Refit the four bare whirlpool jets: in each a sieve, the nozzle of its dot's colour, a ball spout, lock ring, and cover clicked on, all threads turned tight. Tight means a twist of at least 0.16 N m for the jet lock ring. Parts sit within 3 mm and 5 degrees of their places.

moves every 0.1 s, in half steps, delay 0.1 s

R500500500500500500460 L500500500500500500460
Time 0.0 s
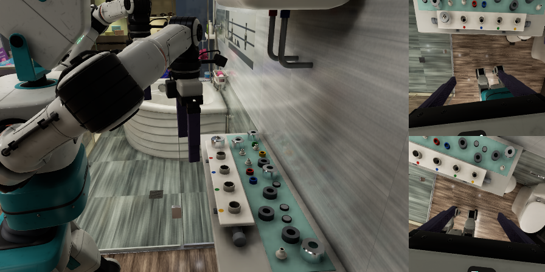C524 R492583414500600500524500403128e469527344 L454569487500600500525500403128e403515541

R502514504500502500460 L503516508500500500460
R503538512500504500460 L508540521500500500460
R504564522500504500500 L514564536
R507580529500506500460 L517582546500500500460
R507588531500508500460e522524522 L519590548500500500460e497542534
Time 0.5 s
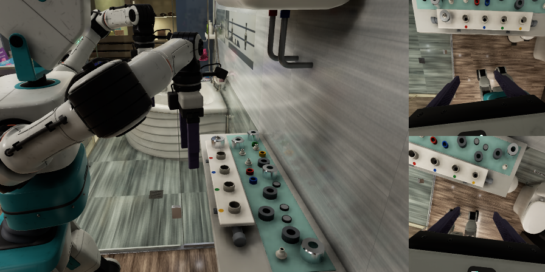C524 R492593418500600500522500402090e471530345 L456579492500600500525500403094e404520545

R507588531500508500461e522522524 L519590548500500500460e497540530
R509584535502510500500e525524533 L517588548500500500477e499542530
R511582545502512500500 L517590548e499542528
R514572558500516498500 L521588552e498542524
R517560568500518498500 L522584557
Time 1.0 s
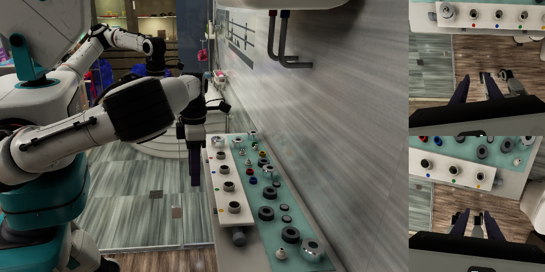C524 R494614427499600500513500401043e478537354 L461602504499600500525500403043e404531553

R517542568502518500500 L524574565
R514526558502516500500 L529562573
R508512539502510498500 L532546584e494546519
R502504516 L535532590
L537520594
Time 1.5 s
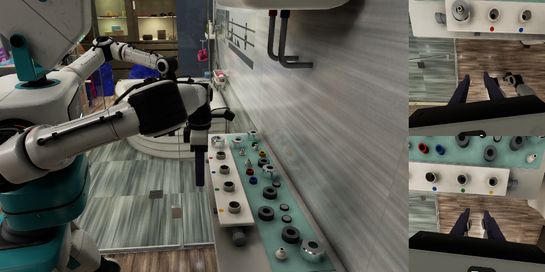C524 R498625443500600500499500400043e482542370 L469622526499600499524500403043e403543559

R500500498500500500500 L537512596
L533508588
L527506571
R500500500 L518502544
L508500517
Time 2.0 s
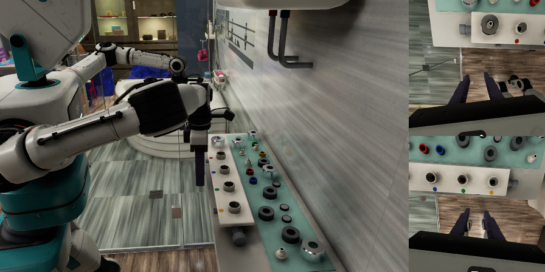C524 R498625443500600500498500400043e482542371 L477625547499600499525499403043e404549560

hold
hold
hold
hold
B501500500
B508500500
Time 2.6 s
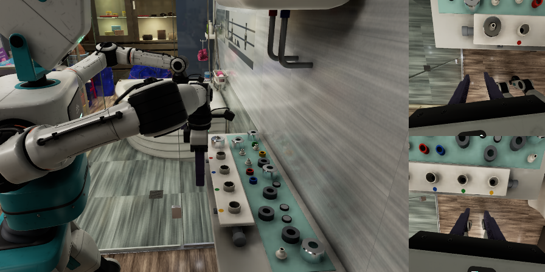C524 R498625443500600500499500400043e482542371 L478625549500600500524500403043e404549560

B520500500
B533500500
B544500500
B553500500
B559500500
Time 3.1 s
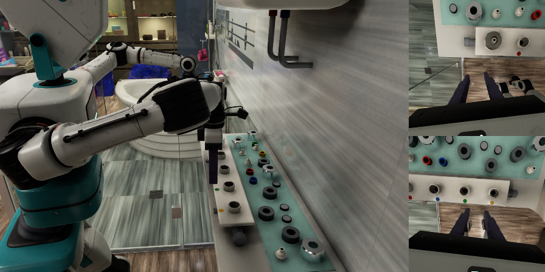C524 R511625446500600500499500400043e495542374 L490625553500600500525500403043e416549563

B563500500
B563500500
B559500500
B553500500
B545500500
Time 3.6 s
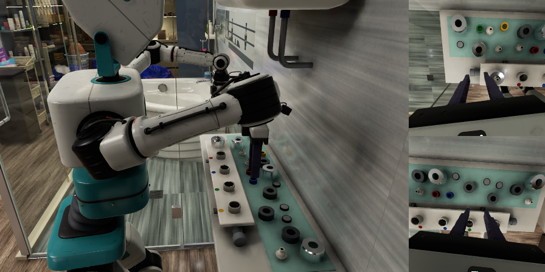C524 R540625453500600500498500400043e527542382 L520625560500600500525500403043e449549571

B535500501
B522500501
B509500500
hold
hold
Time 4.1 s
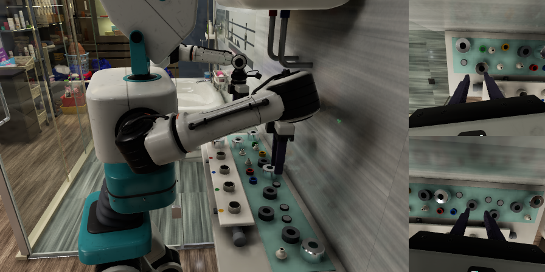C524 R560625458500600500499500400043e543542386 L539625565499600500525500403043e465549576

hold
hold
hold
hold
R506514517 L506520517
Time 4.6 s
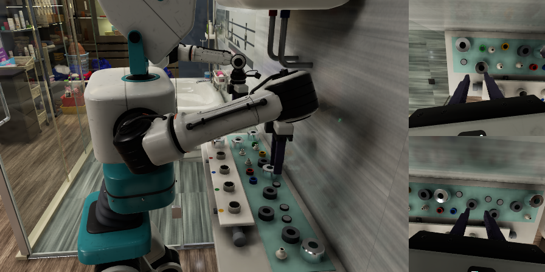C524 R559625458500600500499500400043e543542386 L538625565500600500525500403043e464549575

R513530533 L512544535
R519542548 L519564550
R524548559 L520568556
R524552563 L517560550
R522552561 L514546540
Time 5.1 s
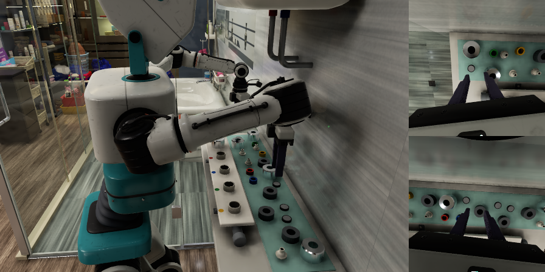C524 R564634469499600500499500400043e544548397 L542638576499600500525500403043e469554575

R519544548 L510524521
R514532536 L503508506
R508516519
R503504506
hold
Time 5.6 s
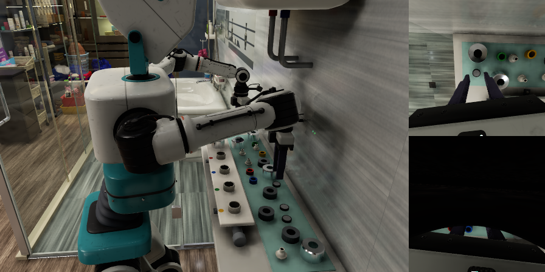C524 R567643479500600500499500400043e543558411 L544643580500600500525500403043e471558575

hold
hold
R500522500
R500544500 L498502502
R500546500 L498522502e500504500
R502536500 L500542502e508508497
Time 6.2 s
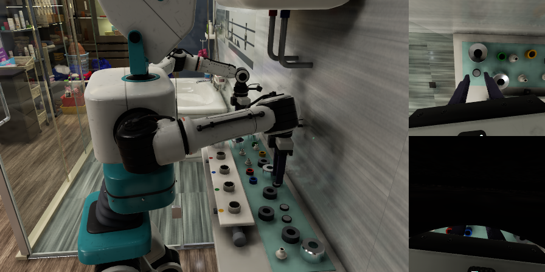C524 R567649479500600500499500400043e543560411 L544644580500600500525500403043e471558575

R500524502 L500544500
R500516500500500500482 L500538500500502500500
L500524500
L500514500
L500506500
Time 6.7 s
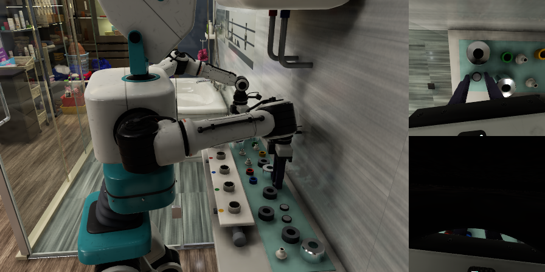C524 R567654479500600500499500400029e543564412 L544653580500600500524500403043e473561574

R500500500
hold
R500500500500500500496 L500500500500500500482
hold
hold
hold
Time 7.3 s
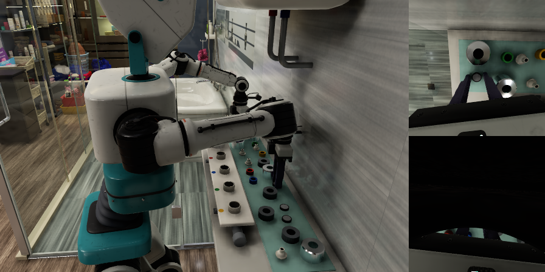C524 R567654479500600500499500400028e543564412 L544654580500600500524500403029e473561574

hold
L500500500500500500496
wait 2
R494474497 L498472496
R483450492 L493442485
R456444479e503446466 L484430460
R429454469 L474436435
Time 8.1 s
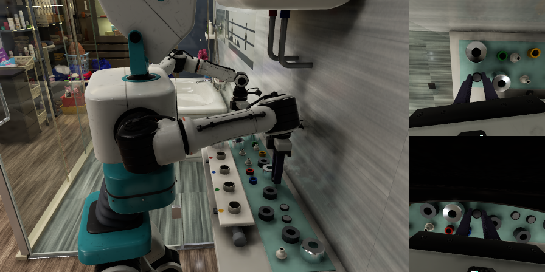C524 R565647478500600500499500400028e544560410 L543646578500600500524500403028e471559575

R417464461 L470448419
R414472461 L465460412e476476504
R412476461 L463466408e484476500
R410478459 L463470406e490482499
R410484459 L463472406e496486498
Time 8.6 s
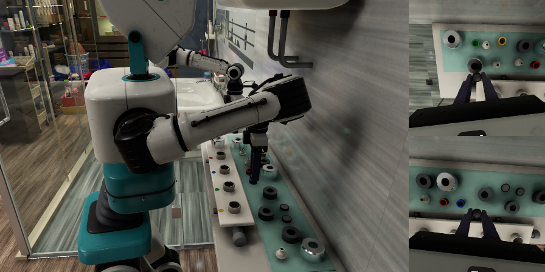C524 R542638468501600500499500400028e544547398 L534633555500600501524501403028e463552576

R412490461 L463476406e503482494
R425494466 L464486404e513482491
R442498474 L464500404e521484488
R469500485 L465516406
R490500495 L467530410
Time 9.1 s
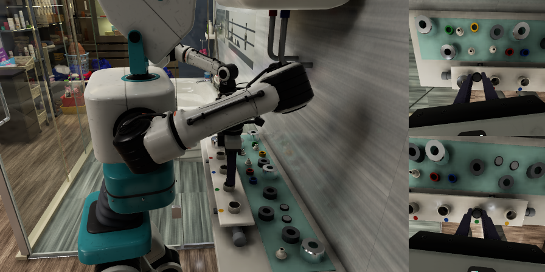C524 R522636459501600500499500400028e542540392 L524630529500600501524501403028e465547575

L471532425
L478526441
L487514469
L495506489
hold
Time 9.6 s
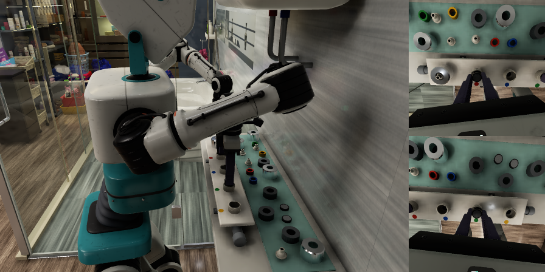C524 R522636458500600500499500400028e542540392 L518636513500600500524500403028e474546570

hold
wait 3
R500506500 L502504502
R500510500 L502508502
R500512500 L500512502
R500512500 L500512500
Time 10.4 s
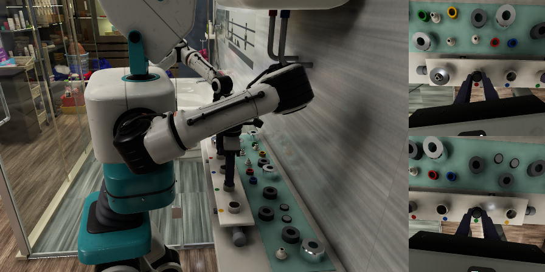C524 R522637458500600500499500400028e542540392 L518637514500600500524500403028e475547571

hold
hold
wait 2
R500500500500500500515 L500500500500500500515
hold
hold
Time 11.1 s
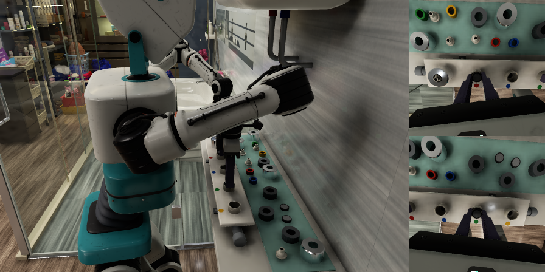C524 R522639458500600500499500400028e542541393 L518639514500600500524500403028e475547570

hold
hold
hold
hold
hold
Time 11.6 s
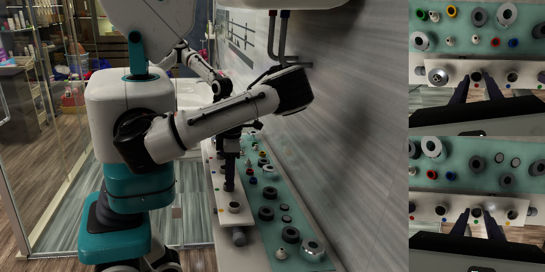C524 R522639458500600500499500400043e542541393 L518639514500600500524500403043e475547570

R521486494 L515482493
R543474488 L534466485e522476478
R570486479e500498460 L559478470
R591508473 L578504460
R601518472 L587526459
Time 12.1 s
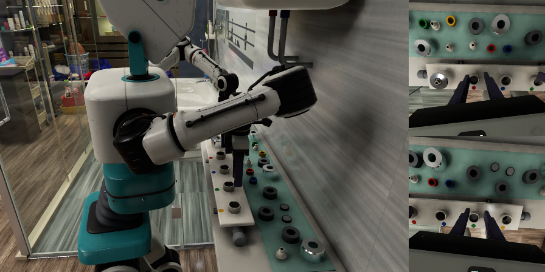C524 R531636456500600500499500400043e542541387 L525634510500600500524500403043e480544566

R599522472 L582536462
R597520472 L568534469500500498500
R595520472 L551528475
R583518476 L527518487
R564514482e502512496
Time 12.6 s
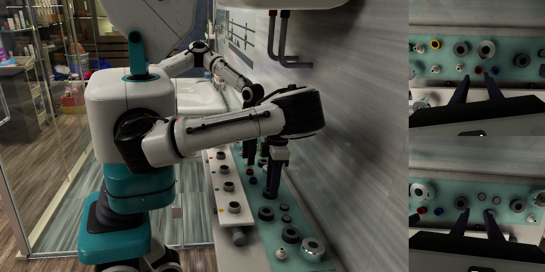C524 R555640449499600500499500400043e545549379 L544641501499600500524500403043e498549553

R535506490
hold
R500500500 L500500500
hold
hold
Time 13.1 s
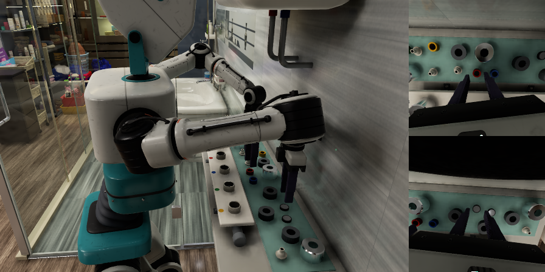C524 R566643446500600500499500400043e545550378 L546643500500600500524500403043e498550553

hold
hold
R498500502
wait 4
R498504500 L500502500
R498522500 L500516502
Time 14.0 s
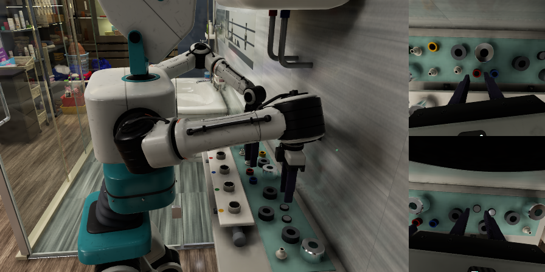C524 R566643446500600500499500400043e545550378 L546643500500600500524500403043e498550553

R498542500 L500530502
R500546502 L500536500e506512497
R500538500 L500534498e509510493
R500524500 L500524498
R500514500 L500514500
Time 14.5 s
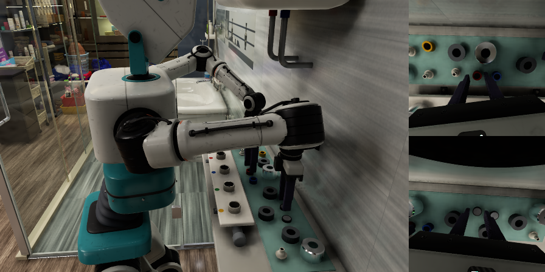C524 R566652446500600500499500400043e546555380 L546650500500600500524500403043e500553552

R502506500 L500506500
R500502500
hold
R500500500500502500482 L500500500500500500482
hold
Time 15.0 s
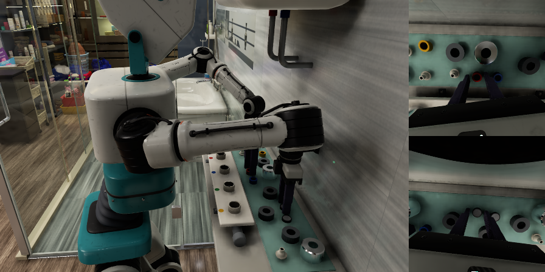C524 R566654446500600500499500400043e546556380 L546652500500600500524500403043e500554552

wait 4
R500500500500500500496 L500500500500500500495
hold
hold
R486472495 L494478501
R471446489 L487454507
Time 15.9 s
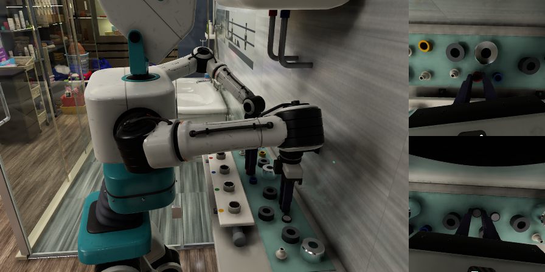C524 R566654446500600500498500400028e546556380 L546652500500600500524500403028e500554552

R444440480 L473436513
R418450472e482456458 L458434520
R405458468e480460458 L443446526
R401466466e480466462 L432462533
R399476466e481472466 L426480537e437486544
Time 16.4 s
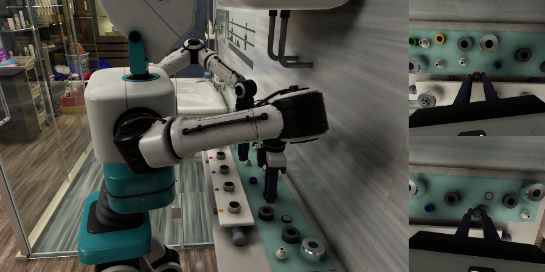C524 R549640440501600500498500400028e542545370 L537637505501600500524500403028e490546559

R399484466e483476472 L424492538e437492542
R411492469e488484481 L434498532
R430498475e493492487 L451500523
R463500486e497494494 L475500511
R488500497 L494500503
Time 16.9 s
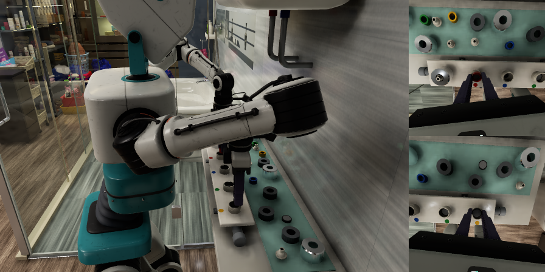C524 R525636432501600500498500400028e538540363 L519634513501600500524500403028e474545570

hold
hold
hold
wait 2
R500506498 L500506500
R500510498 L500510500
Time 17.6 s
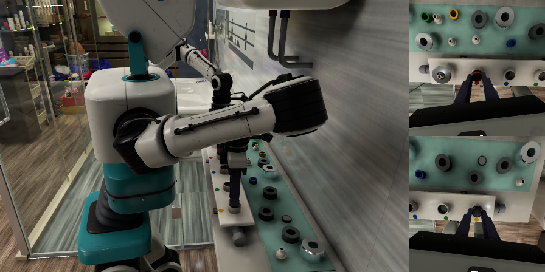C524 R523636431500600500498500400028e538539364 L518634514500600500524500403028e474545570

R500512500 L500514500
R500512500 L500518500
L500516500
L500510500
L500504500
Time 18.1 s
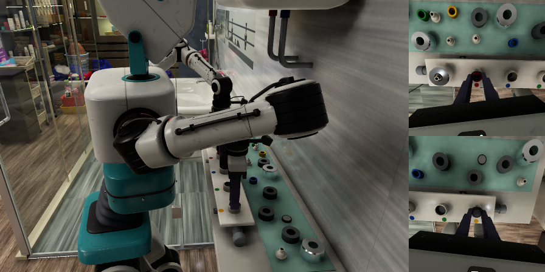C524 R523639431500600500498500400028e539541364 L518638514500600500524500403028e475546570

hold
hold
R500500500500500500515 L500500500500500500515
hold
hold
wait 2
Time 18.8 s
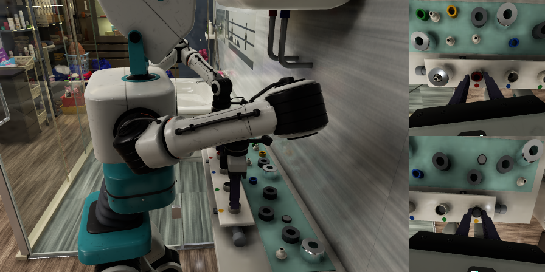C524 R523639431500600500498500400036e539541364 L518639514500600500524500403043e475547570

hold
hold
hold
R518492500 L513478509
R542484502 L528460523500500500486
